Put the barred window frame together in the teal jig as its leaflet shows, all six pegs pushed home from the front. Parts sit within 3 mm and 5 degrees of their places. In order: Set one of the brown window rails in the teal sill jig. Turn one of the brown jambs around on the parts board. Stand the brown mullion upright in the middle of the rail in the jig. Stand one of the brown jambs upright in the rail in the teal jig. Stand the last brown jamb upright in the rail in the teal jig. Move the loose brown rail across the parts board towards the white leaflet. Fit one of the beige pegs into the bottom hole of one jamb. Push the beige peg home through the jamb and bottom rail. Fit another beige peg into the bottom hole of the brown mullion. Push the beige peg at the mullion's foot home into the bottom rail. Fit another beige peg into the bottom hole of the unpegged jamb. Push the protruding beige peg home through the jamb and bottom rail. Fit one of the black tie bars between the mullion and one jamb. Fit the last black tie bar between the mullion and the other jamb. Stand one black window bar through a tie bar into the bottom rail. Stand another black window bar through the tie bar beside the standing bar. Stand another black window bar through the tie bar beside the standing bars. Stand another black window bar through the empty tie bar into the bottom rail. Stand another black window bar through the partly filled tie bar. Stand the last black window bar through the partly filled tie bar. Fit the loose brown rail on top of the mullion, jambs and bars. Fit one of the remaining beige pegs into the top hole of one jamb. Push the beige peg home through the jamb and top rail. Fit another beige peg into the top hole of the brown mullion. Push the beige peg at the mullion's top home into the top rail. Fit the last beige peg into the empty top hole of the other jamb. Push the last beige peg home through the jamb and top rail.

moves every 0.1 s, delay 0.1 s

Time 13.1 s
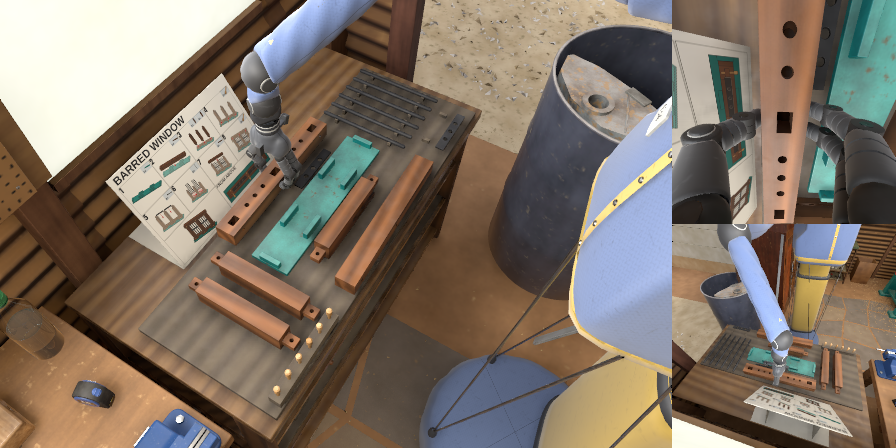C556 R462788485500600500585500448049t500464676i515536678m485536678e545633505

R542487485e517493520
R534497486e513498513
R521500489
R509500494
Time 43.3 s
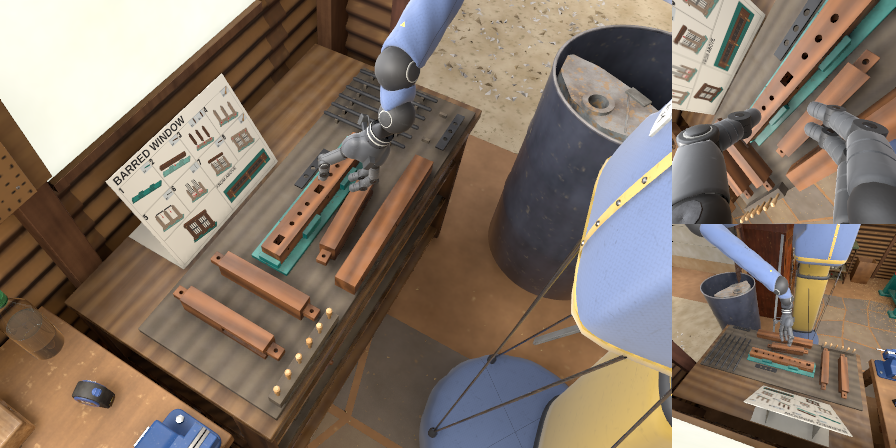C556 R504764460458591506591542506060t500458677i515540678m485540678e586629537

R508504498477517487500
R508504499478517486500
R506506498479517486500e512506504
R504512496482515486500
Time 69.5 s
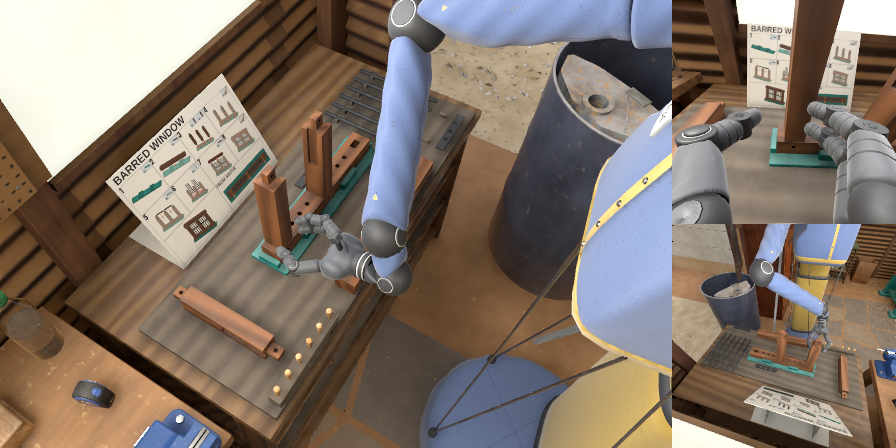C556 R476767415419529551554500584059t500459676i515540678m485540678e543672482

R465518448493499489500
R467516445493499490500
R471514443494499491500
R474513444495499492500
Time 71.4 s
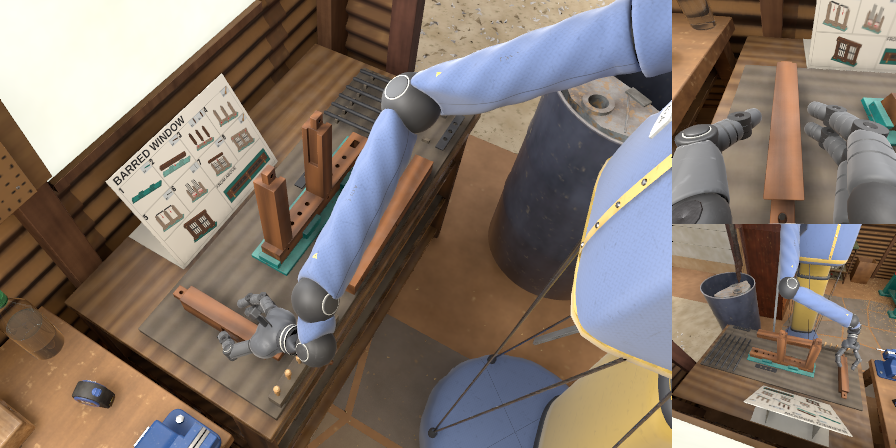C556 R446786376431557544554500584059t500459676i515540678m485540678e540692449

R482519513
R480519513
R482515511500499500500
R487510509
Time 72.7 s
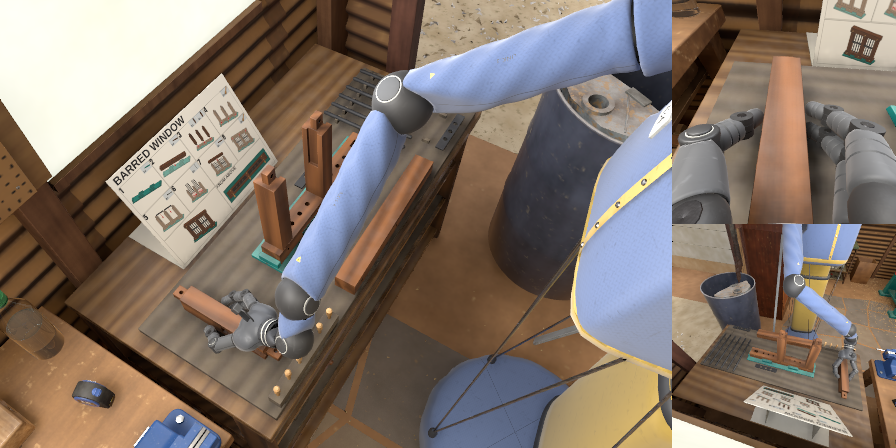C556 R435797384430557544553500585052t500462676i515536678m485536678e535686444

Rt500504500i500495500m500495500
Rt500504500i500495500m500495500
Rt500504500i500495500m500495500
Ri500497499m500497499
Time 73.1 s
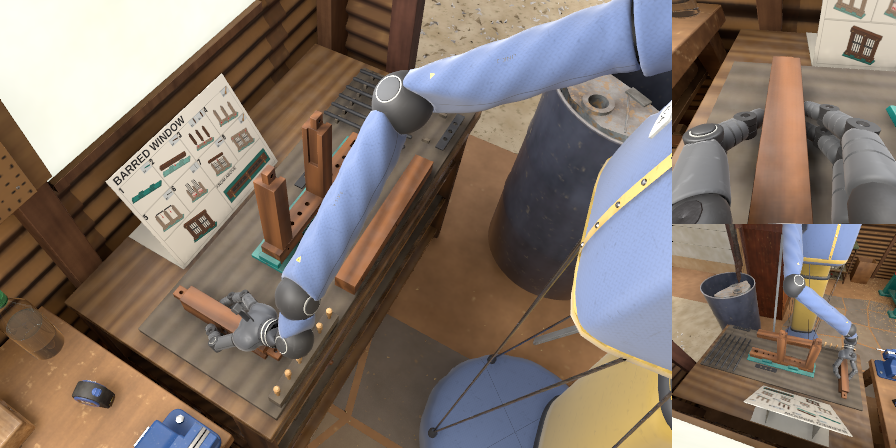C556 R435797384430557544553500585042t500467676i515531678m485531678e535686444

Rt500512497i500490497m500490497
Rt500522492i500483494m500483494
Rt500525491i500481494m500481494
R501497499t500525491i500480494m500480494
R501488499
R499477501
R496464506499500498500e504495523
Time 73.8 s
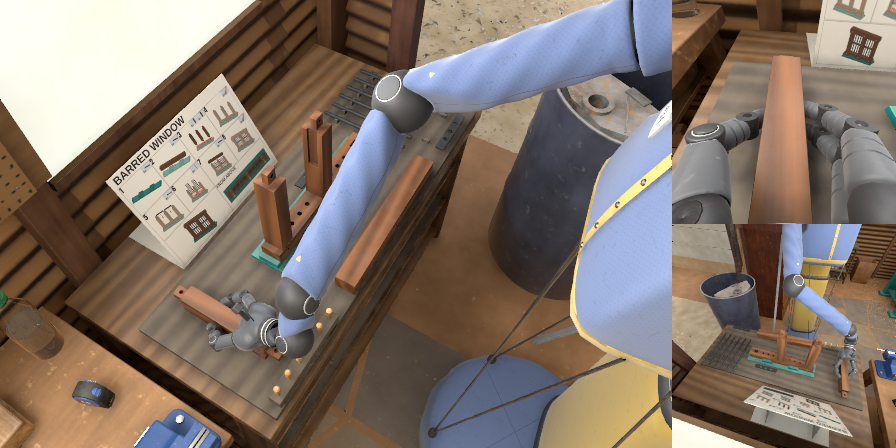C556 R435796384430557544553500585038t500469676i515529678m485529678e535686445

R492455513498499496500e508495533
R485452525495498493500
R480453535493497491500
R479454541492496490500
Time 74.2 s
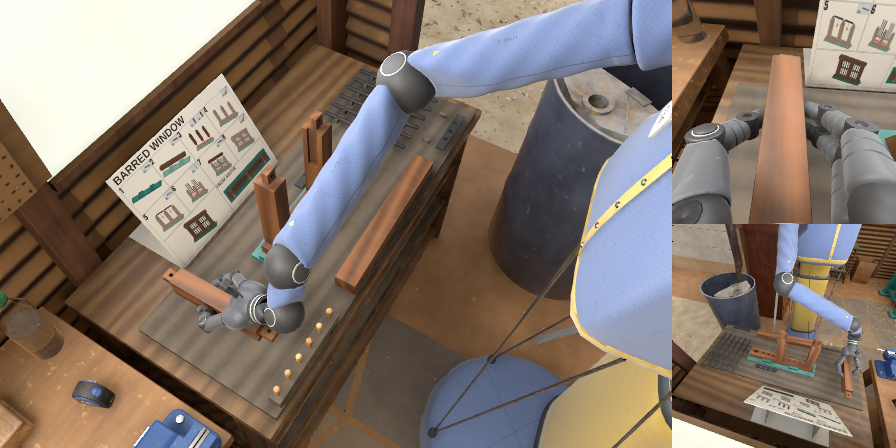C556 R431779389433563540552500586038t500469676i515529678m485529678e538684458

R481454542492496489500
R485455545492497488500
R490457546491497487500
R495459549491498486500
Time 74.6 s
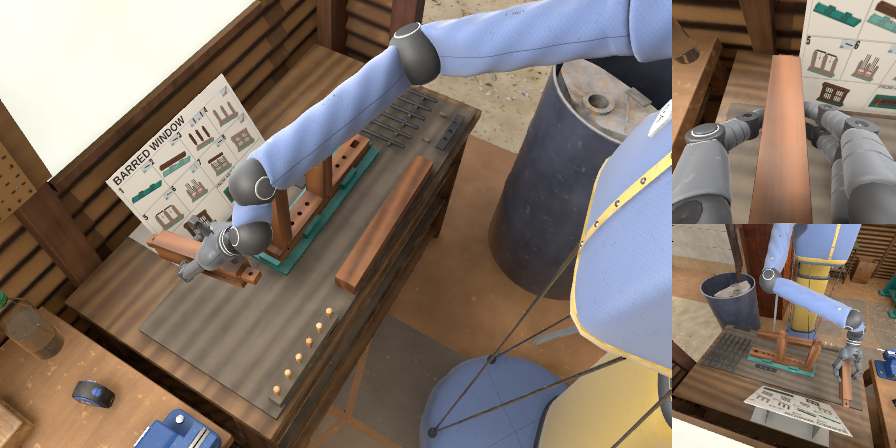C556 R423760408443577528547503588038t500469676i515529678m485529678e544681474

R500460551491499485500
R506463550490500484500
R511467550491500484500e494467520
R517473547492501484500e492453525
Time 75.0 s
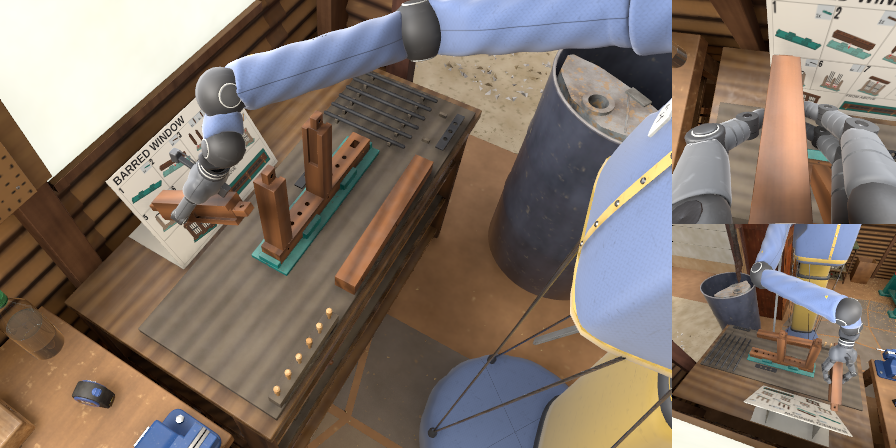C556 R423744430460590514545507589038t500469676i515529678m485529678e544673484

R520476546493502484500e491439528
R525478546493503483500e493432528
R531481548493503482500e497429527
R537485549493503482500e500436523
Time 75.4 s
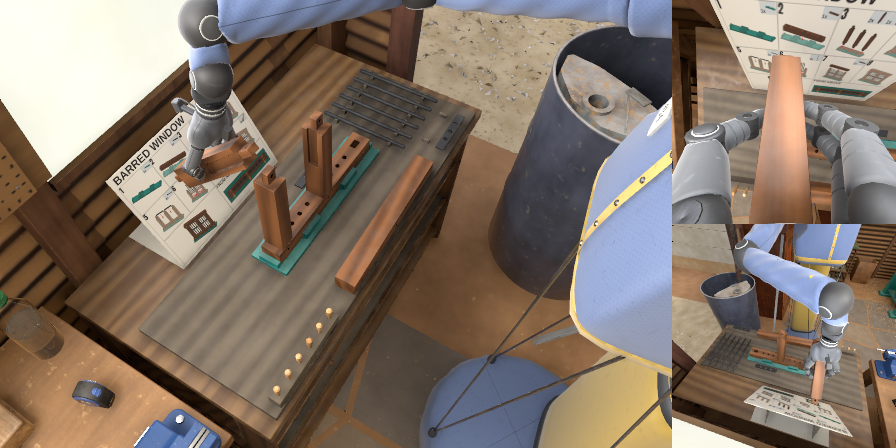C556 R432735451481598503549507587038t500469676i515529678m485529678e543649497

R539489549493502483500e502445518
R542494547493502483500e504458513
R543498545494502484500e503465509
R545502543494501485500e502467507
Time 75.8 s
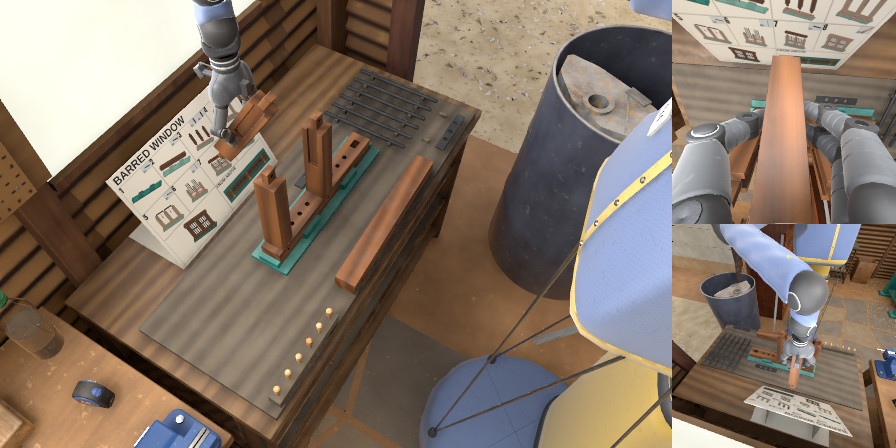C556 R449731471505600493552504585038t500469676i515529678m485529678e546626508

R546505542494501486500e503469505
R547508540495501487500e500470502
R549511539495500488500
R548512538495500489500e497476496
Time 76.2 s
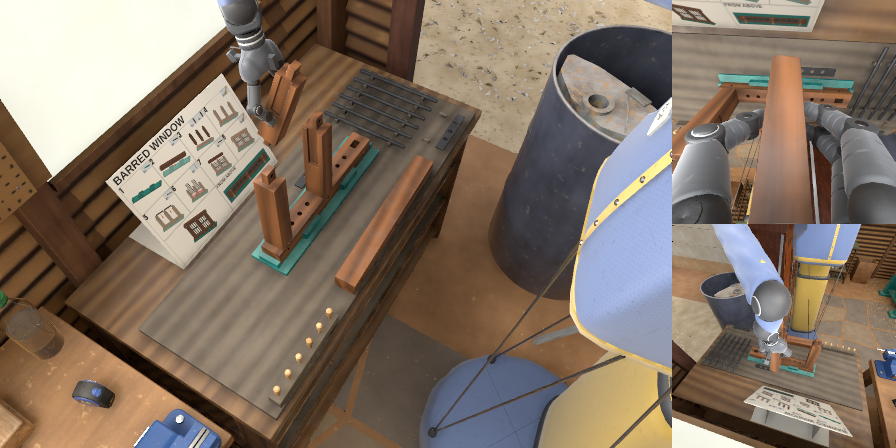C556 R470734489525595483554501584038t500469676i515529678m485529678e550612513

R550516537494500489500e495482495
R551515537495500489500e498499498
R551519533495500490500e500512500
R546519528496499492500e497510498
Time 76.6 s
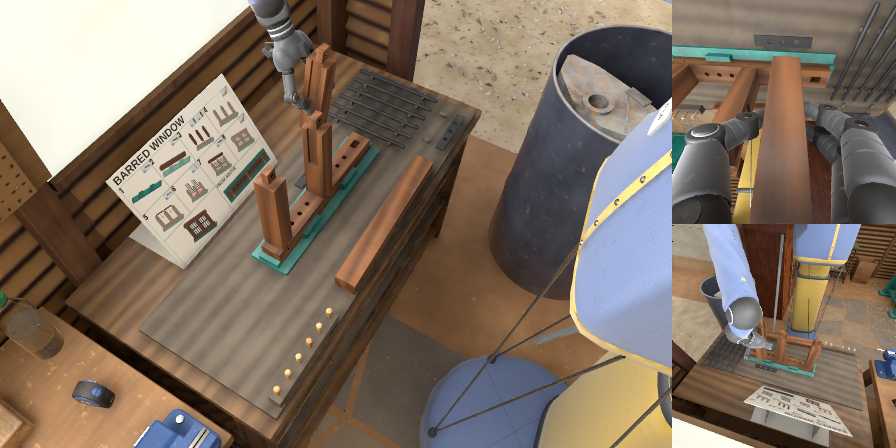C556 R491741505539588475554500584038t500469676i515529678m485529678e552606515

R539517524496499493500e496513496
R527515515497499495500e494518493
R516516507e494521494
R506508502e492512493
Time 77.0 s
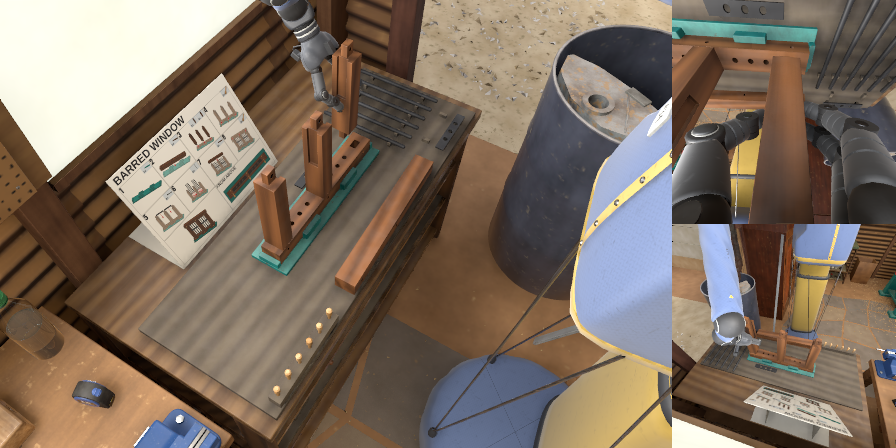C556 R508750515548582469553501585038t500469676i515529678m485529678e554611516

R503503499501500499500e493509491
R502499498e493506493
hold
hold
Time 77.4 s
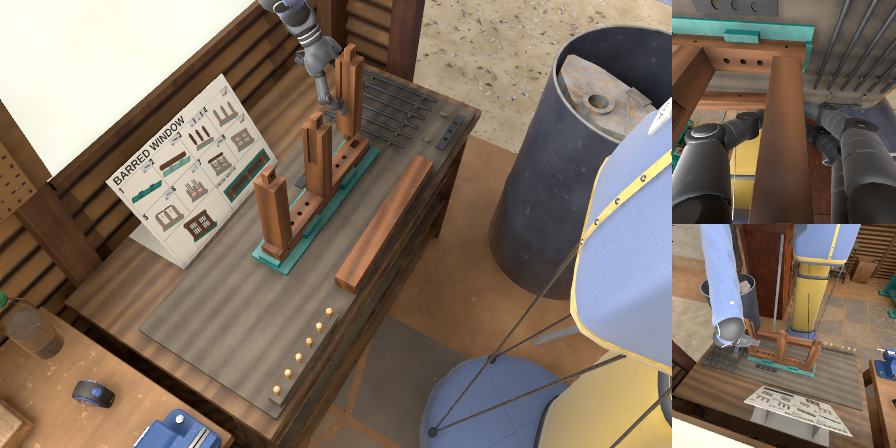C556 R510753516549582470553499585038t500469676i515529678m485529678e553613516

hold
hold
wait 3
R501496498
hold
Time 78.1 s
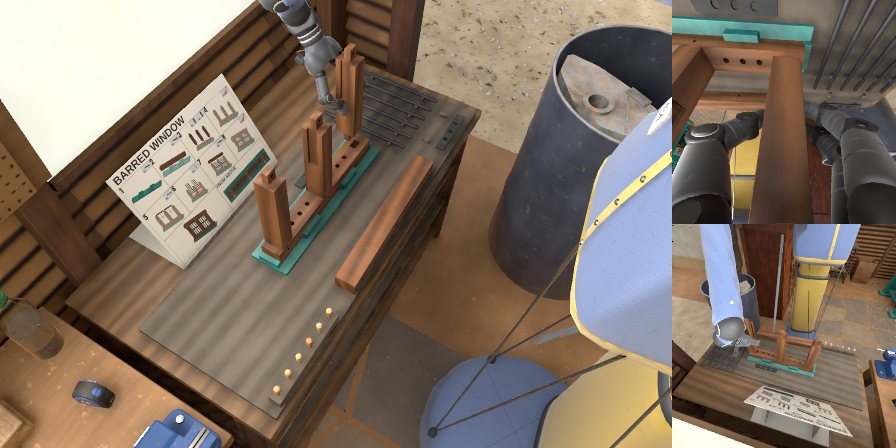C556 R509753516549582470553499585038t500469676i515529678m485529678e553612516

R501497498
hold
hold
R507499495
R514502491500499501500
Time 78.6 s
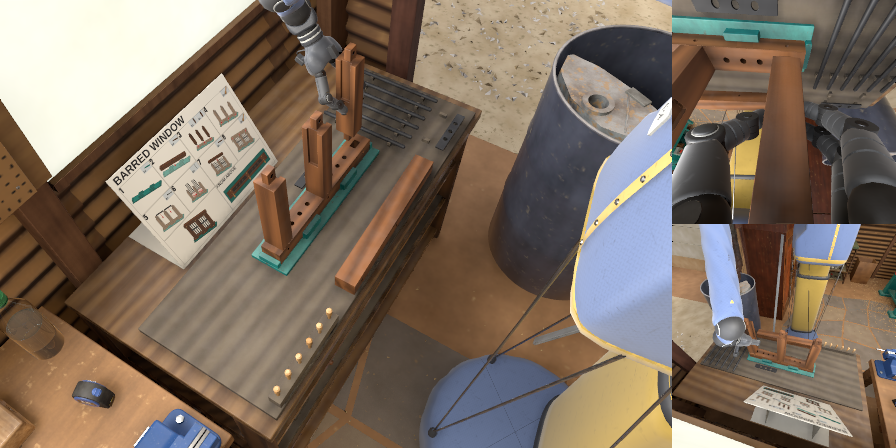C556 R510753515549582470553499585038t500469676i515529678m485529678e553612516

R514506493
R509506495
R503503497
R501500498
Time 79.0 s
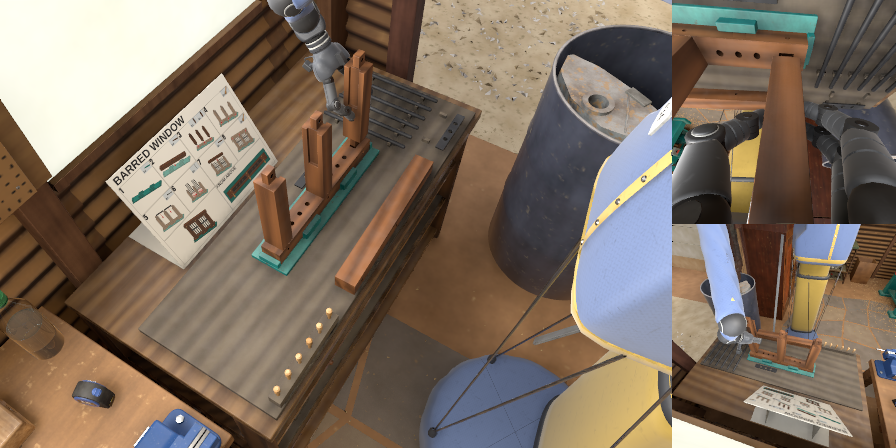C556 R514756513549582470552500585038t500469676i515529678m485529678e557613520

hold
hold
hold
hold
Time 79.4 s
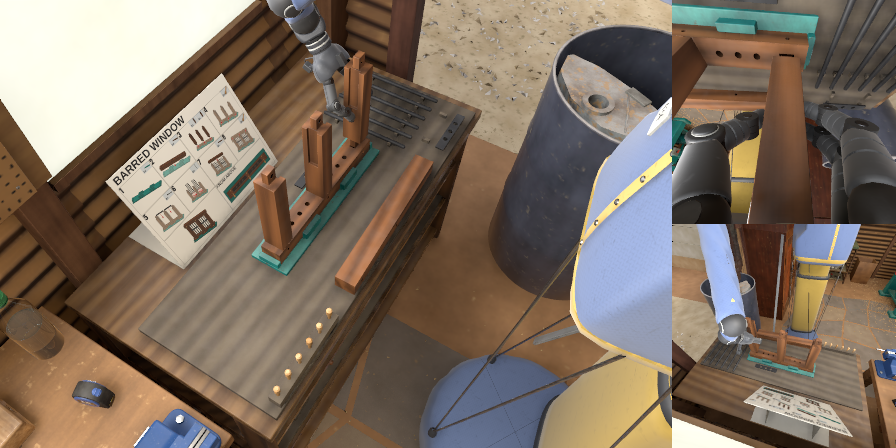C556 R514756513549582470552500585038t500469676i515529678m485529678e557613520

hold
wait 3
R501498499
R501499499
R500501499
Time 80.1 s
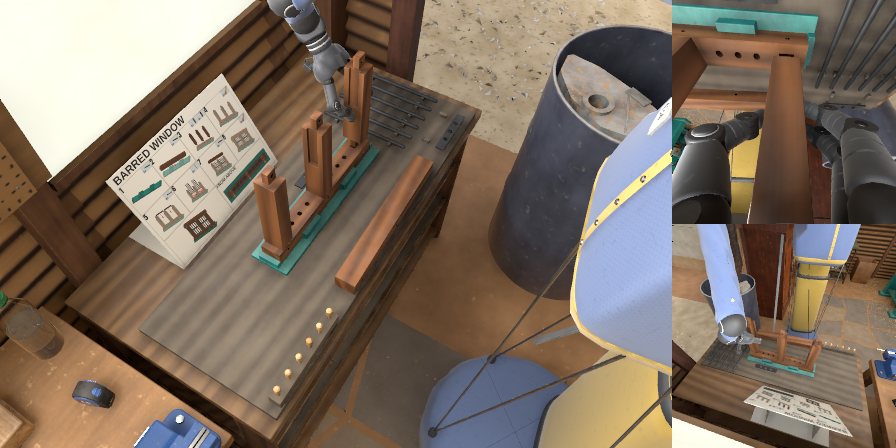C556 R514756513549582470552500585038t500469676i515529678m485529678e557613520

R500502499
R501503499
R501503499
R501502498
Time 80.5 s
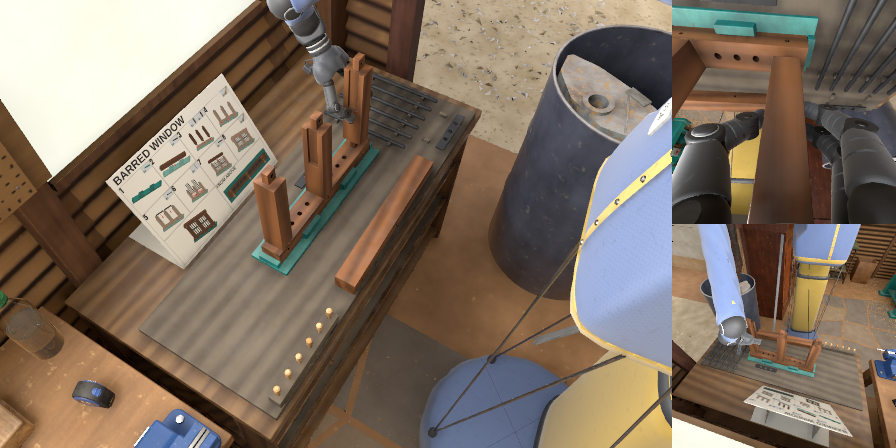C556 R514758513549582470552500585038t500469676i515529678m485529678e557615519

R501502498
R501502499
R501503499
R501503498
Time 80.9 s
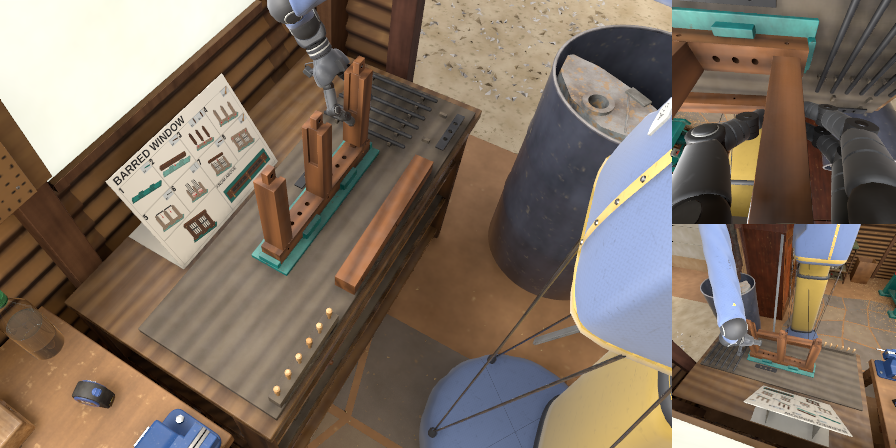C556 R514761513549582470552500585038t500469676i515529678m485529678e556616519

R501503498
R500503499
R500503499
R501502498
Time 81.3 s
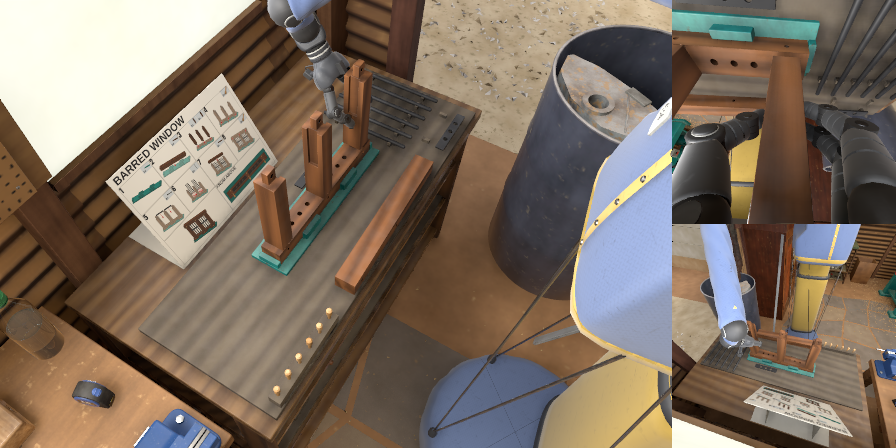C556 R514763513549582470552500585038t500469676i515529678m485529678e556618518

R501502498
R501502499
R501503499
R500503498
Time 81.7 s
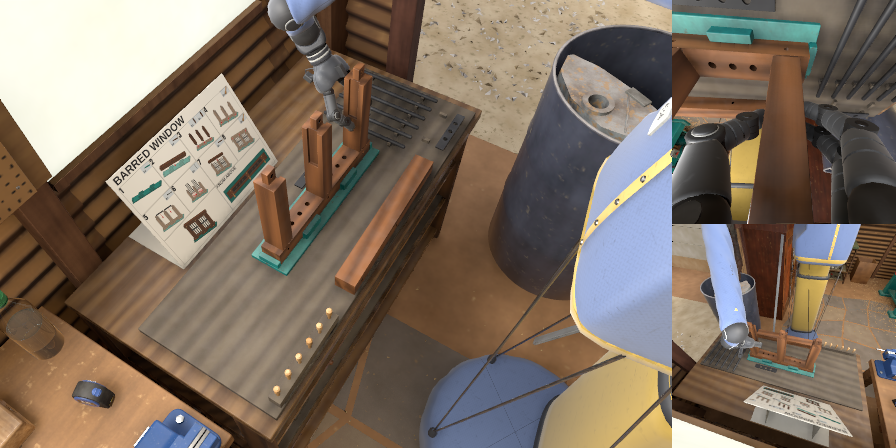C556 R514765513549582470552500585038t500469676i515529678m485529678e555620518

R501497499
R501497499
hold
hold
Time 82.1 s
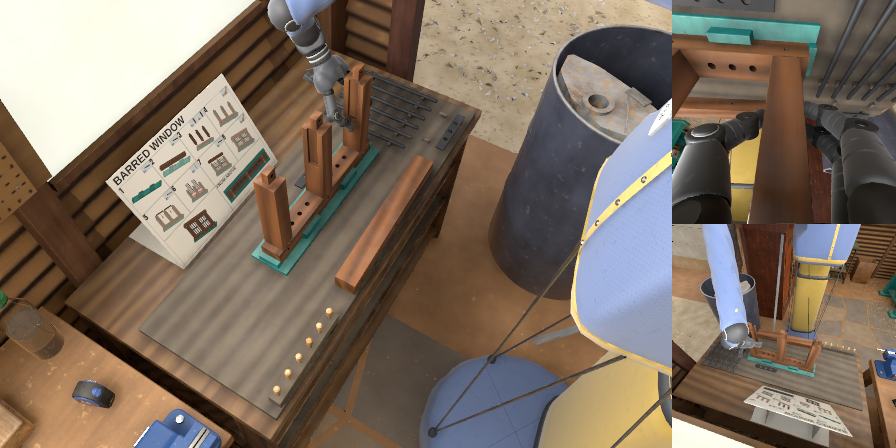C556 R514766513549582470552500585038t500469676i515529678m485529678e555620517

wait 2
R501498498t500522492i500483495m500482494
Rt500510497i500492498m500492498
Rt500499500i500501500m500501500
Rt500498500i500502500m500502500
Rt500498500i500503500m500503500
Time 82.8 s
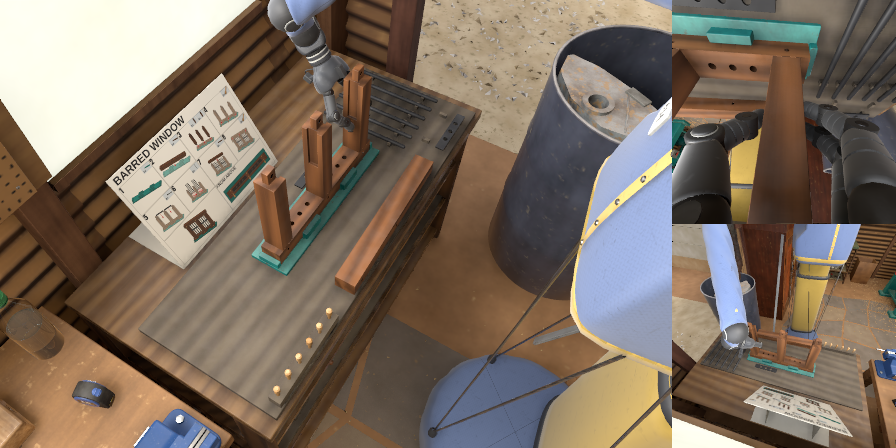C556 R514766513549582470552500585040t500467676i515530678m485530678e555620517

Rt500497500i500504500m500504500
R501499499t500492500i500509500m500509500
hold
hold
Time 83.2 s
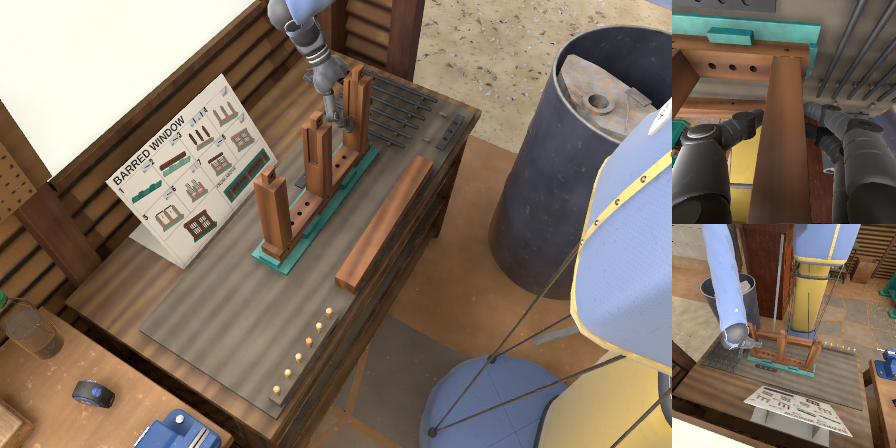C556 R514766513549582470552500585050t500463676i515535678m485535678e555620517

hold
hold
R499493500
R495487502
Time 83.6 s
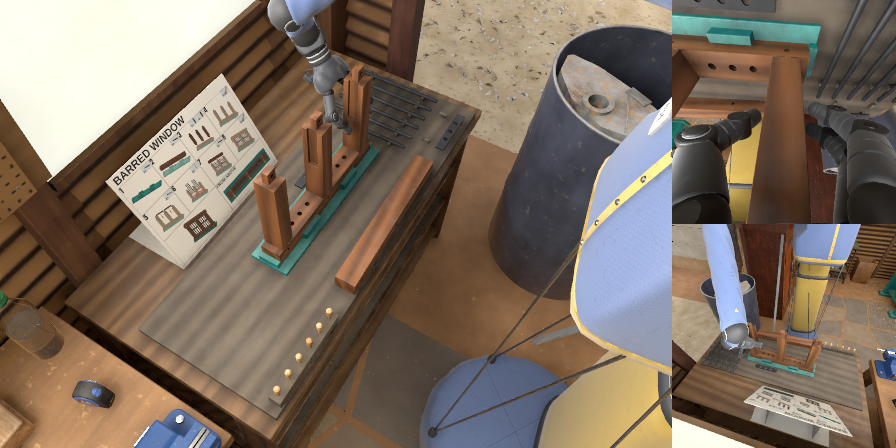C556 R514765513549582470552500585060t500458676i515540678m485540678e555620517

R490479505
R486473508
R485471508
R486473507
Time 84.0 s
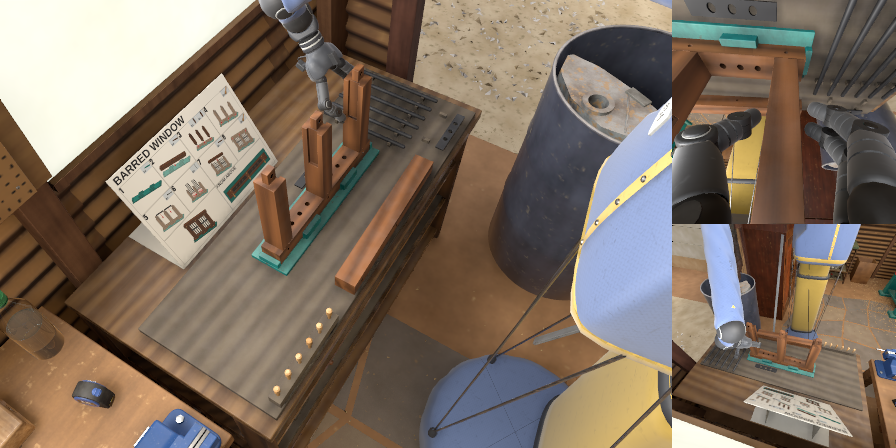C556 R509756517548582470552500585060t500458676i515540678m485540678e553616515

R489478505
R493484504
R497490502
hold
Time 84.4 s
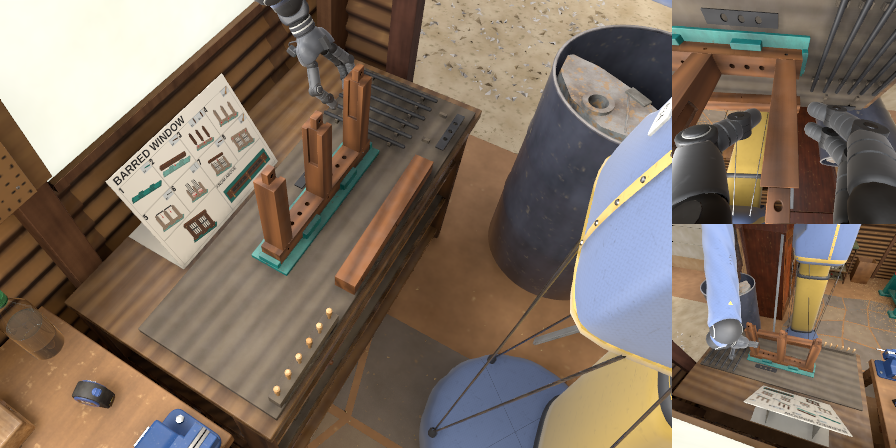C556 R504748519548582470552500585060t500458676i515540678m485540678e549611512

hold
hold
hold
R505488496502501501500t500494500i500506500m500506500
R509476494503502502500
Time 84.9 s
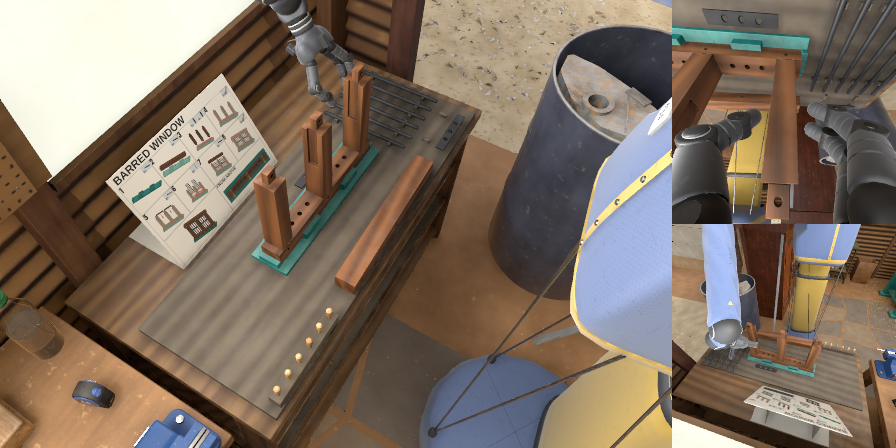C556 R504748520549582470552500585060t500458676i515540678m485540678e548611511

R515461492505504503500
R520451488507506504500
R522444484509509505500
R524441480510511505500
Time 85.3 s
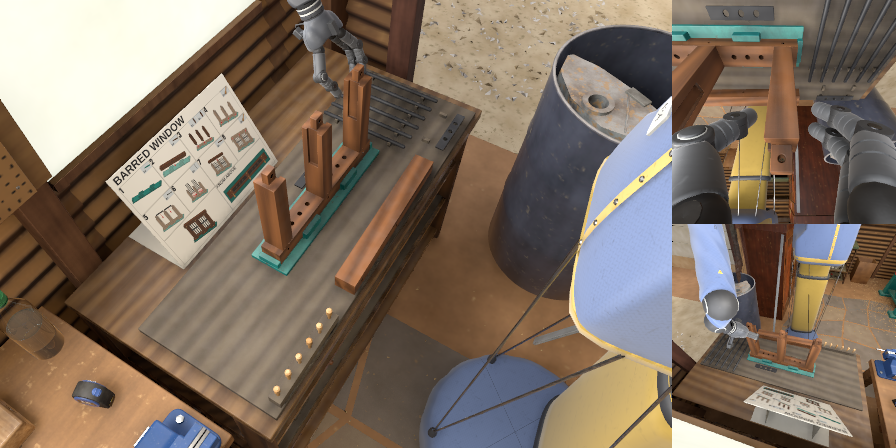C556 R509734517543587474557496582071t500453676i515546678m485546678e564596524

R526444475512515506500
R527453470513518507500e559475525
R526474465513521508500e551488521
R523496461513524509500
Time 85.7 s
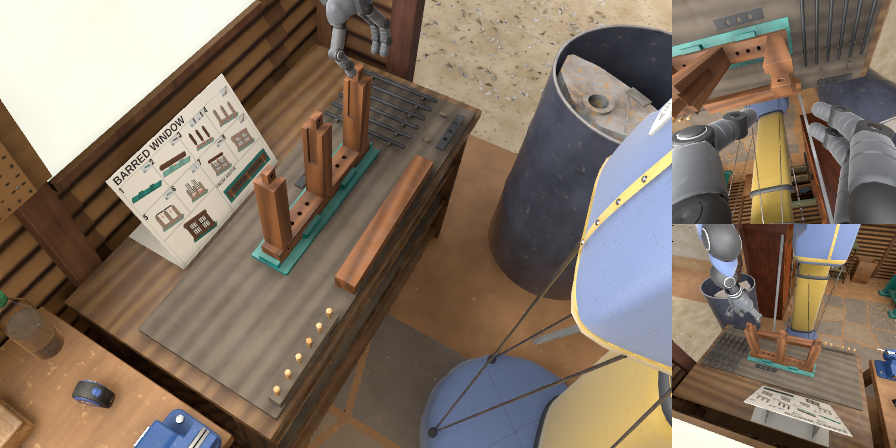C556 R519711507529594484574489566071t500452676i515546678m485546678e591581538

R517521460511525509500
R513539460509525509500
R510548461508525508500e499531506
R509550461506525508500e490532501
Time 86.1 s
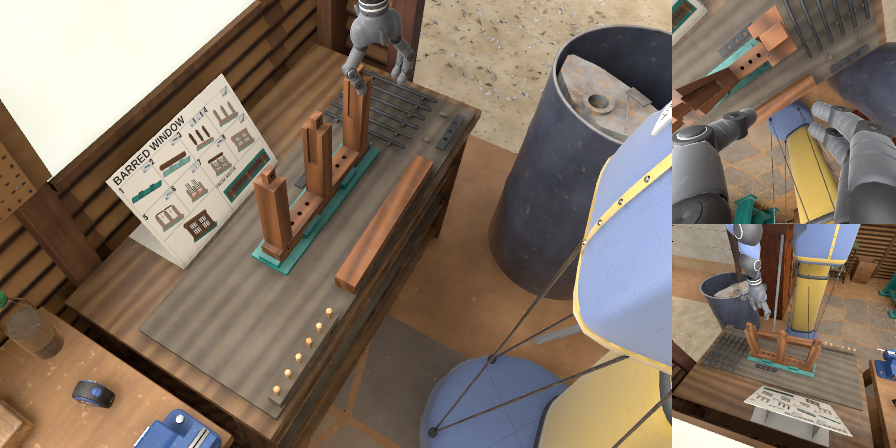C556 R527718491511599494594492533071t500452676i515546678m485546678e602586543

R510551461504525507500e486535499
R511551461503524506500e481538496
R511551461502524504500
R510551461501525503500
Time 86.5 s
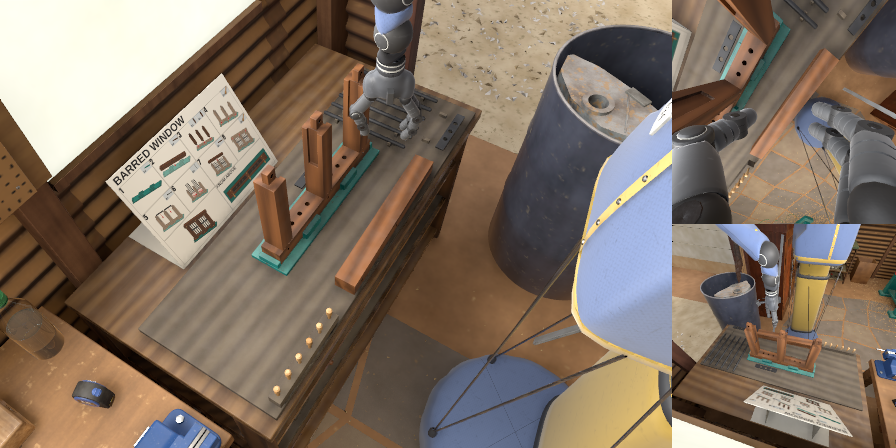C556 R530740475500600500600500496071t500452676i515546678m485546678e594600542

R509551462500525501500
R509549463499523499500e473542484
R507545471499517499500e479536486
R505540480499512500500
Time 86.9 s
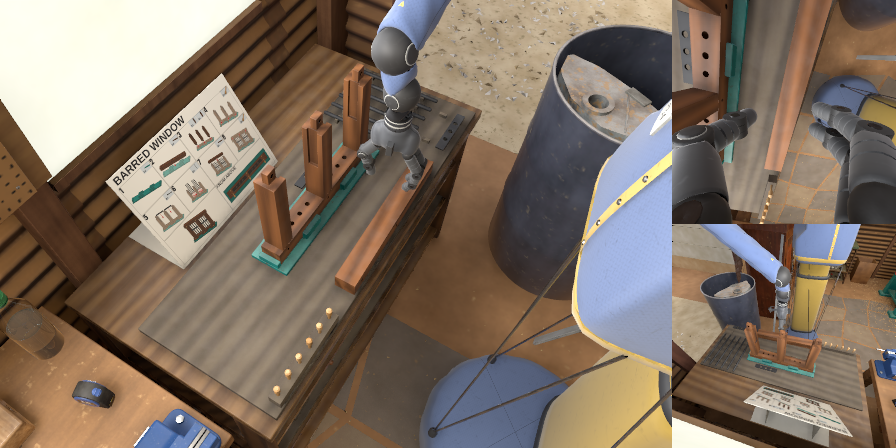C556 R534763459499600501592501460071t500452676i515546678m485546678e581619536

R504531490500506500500
R502521496500502500500
R501510498
R501502499
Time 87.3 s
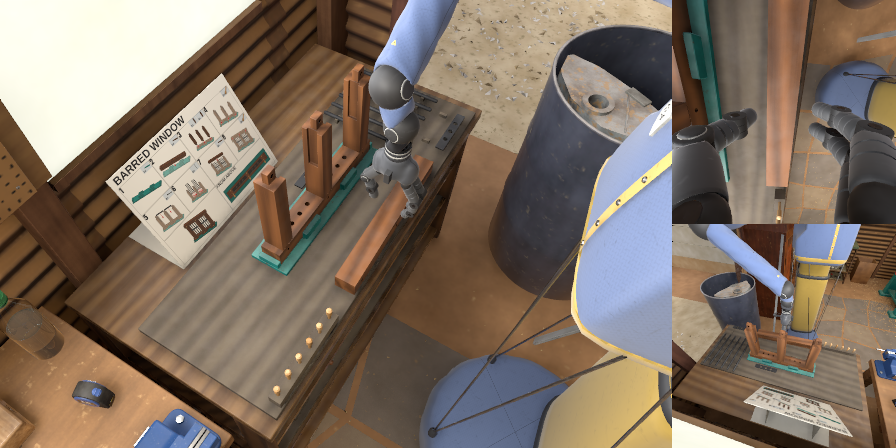C556 R535778453500600501586500450071t500452676i515546678m485546678e576630532

hold
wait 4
R500499499
hold
hold
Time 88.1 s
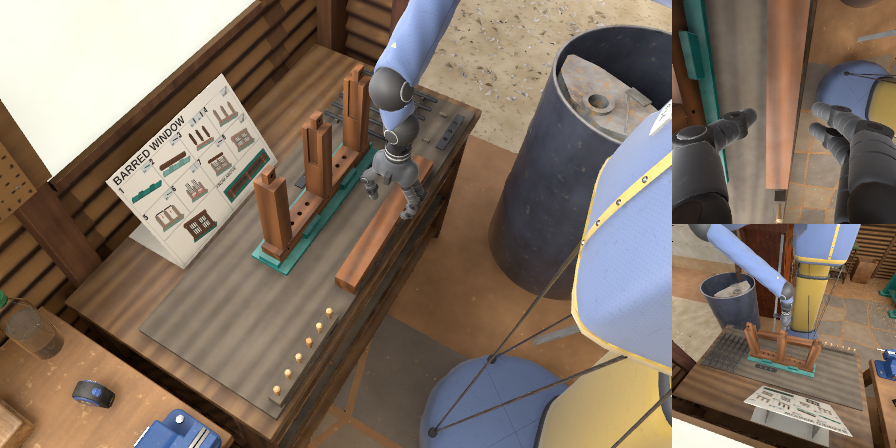C556 R535778453500600500586500450071t500452676i515546678m485546678e577631532

R499511499
R498523499
R498530499500501500500e497518495
R499531500
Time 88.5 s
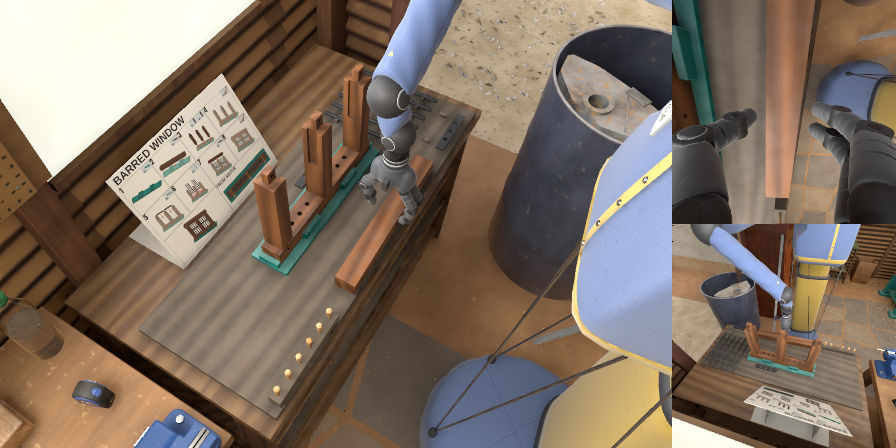C556 R535785453500600500586500450071t500452676i515546678m485546678e576635531

R499526499
R501519499
R501509499
R501502499
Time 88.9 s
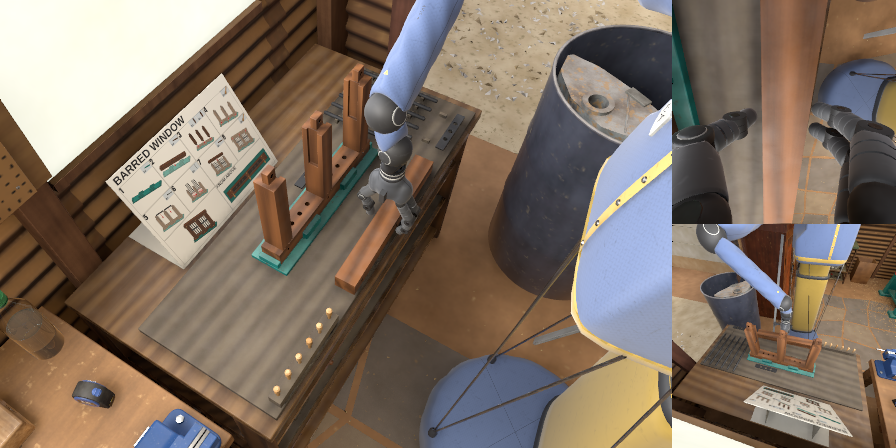C556 R534796454500600500586500449071t500452676i515546678m485546678e575642528

hold
hold
R500499499t500505500i500495500m500495500
hold
Rt500505500i500495500m500495500
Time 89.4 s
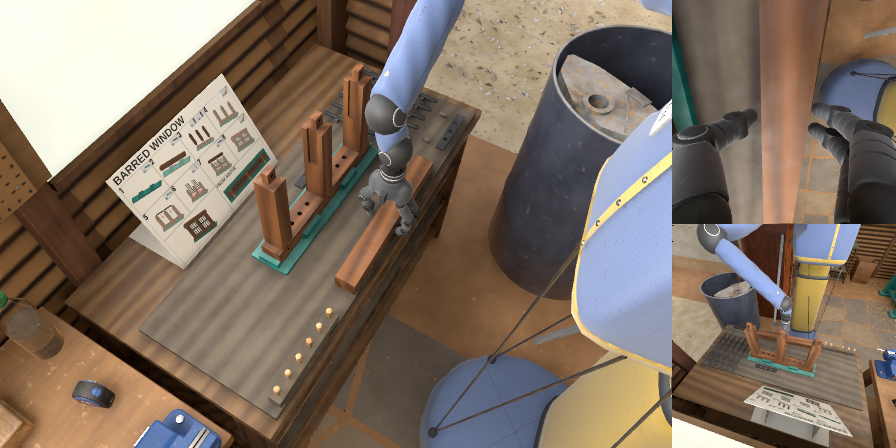C556 R534797454500600500586500449067t500455676i515544678m485544678e575643528

Rt500505500i500495500m500495500
Ri500495500m500495500
Rt500504500i500495500m500495500
Rt500504500i500495500m500495500
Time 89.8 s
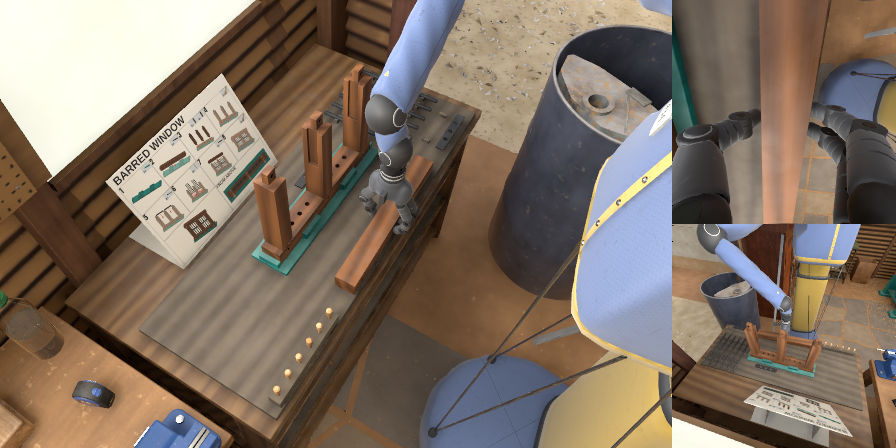C556 R534797454500600500586500449056t500460676i515538678m485539678e575643528

Rt500504500i500501500m500501500
Rt500504499i500497499m500497499
Rt500514497i500489498m500489498
Rt500522493i500481495m500481495
Rt500524493i500480495m500480495
R501492499t500525493i500479495m500479495
R501481499
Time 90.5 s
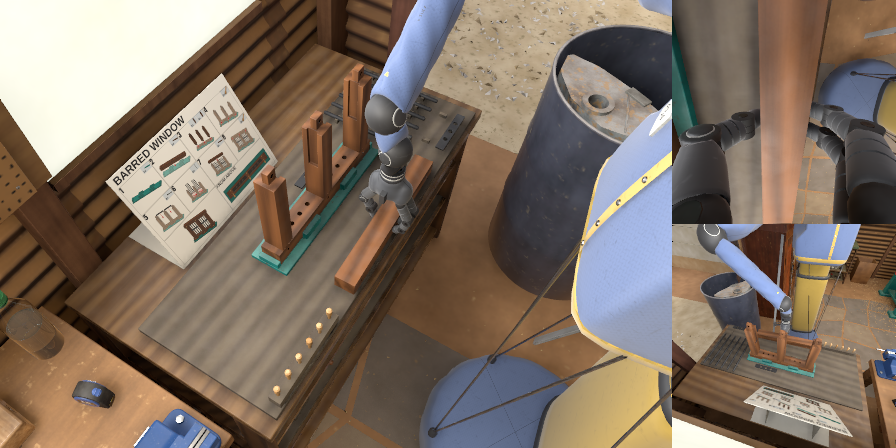C556 R534797454500600500586500449050t500463676i515536678m485536678e575643528

R499467498t500525492
R498451495e501470507
R494440493500499501500e499462506
R490436490e498459506
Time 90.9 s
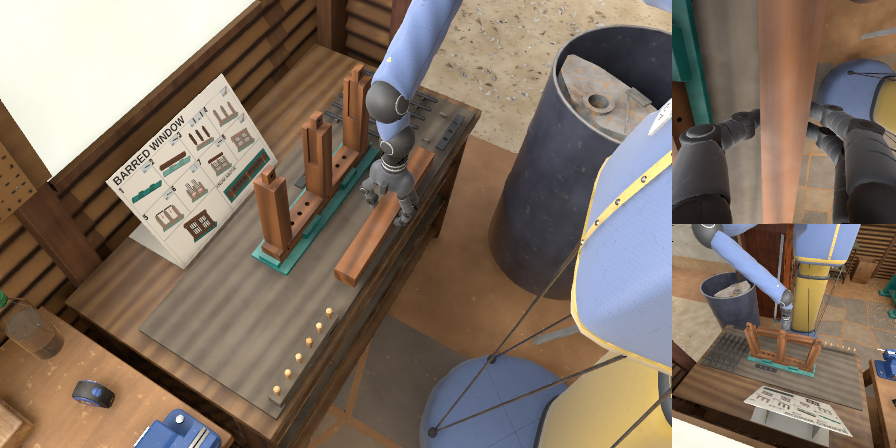C556 R534784453499600500586501449050t500463676i515536678m485536678e576635530

R487435488500499501500e496459503
R483434488500499501500e495458501
R479435489
R475437489500499500500
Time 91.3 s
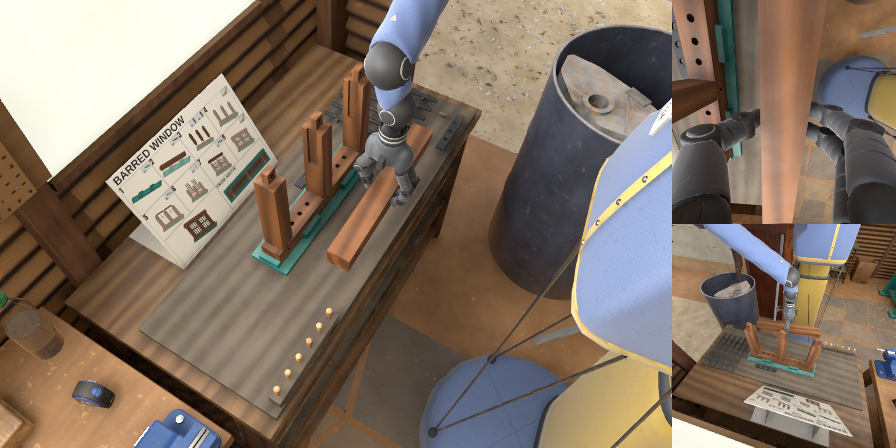C556 R528757449497600500587503450050t500463676i515536678m485536678e574617532

R471440490
R466442491500499500500e488461489
R461446491501499500500e485463487
R455449492e483468484
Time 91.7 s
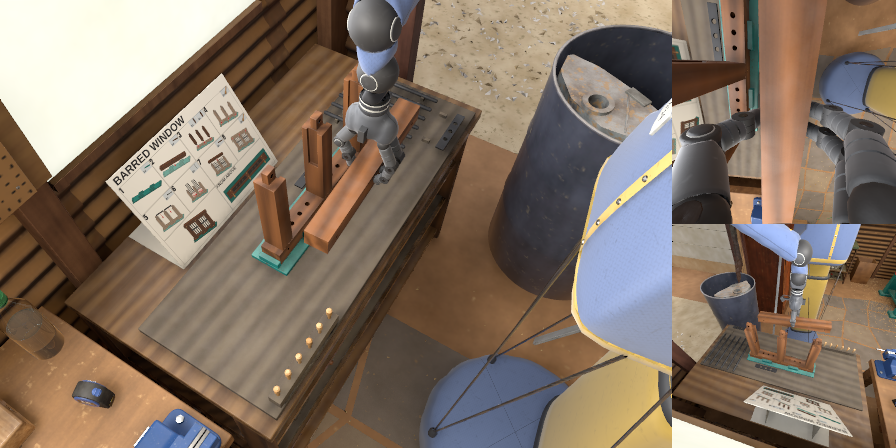C556 R516732445496600499587503452050t500463676i515536678m485536678e569601528

R449455494502500500500e479472480
R446463496502500500500e476476476
R442469499502500500500e474482474
R439475500502500499500e471484470
